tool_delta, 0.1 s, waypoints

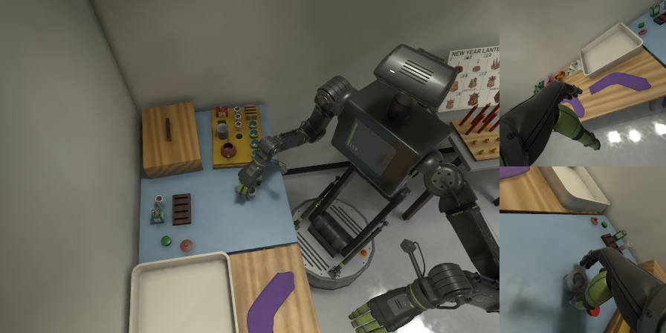R 4 1181 653, -1 100 0, -77 -1 -64, 68, tips 15 4 124, 24 86 125, 6 88 125, -10 40 66, -22 39 59. L 318 893 140, 1 100 0, 94 -1 35, 96, tips 15 12 123, 21 -106 124, 4 -106 125, -13 -107 122, -28 -104 102. Base. Camera 1236, 0 84 54, 100 0 0

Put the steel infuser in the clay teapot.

R500500505500500500487t500506500i500492500m500494500r500500500l500500500 L500500500 B500500500
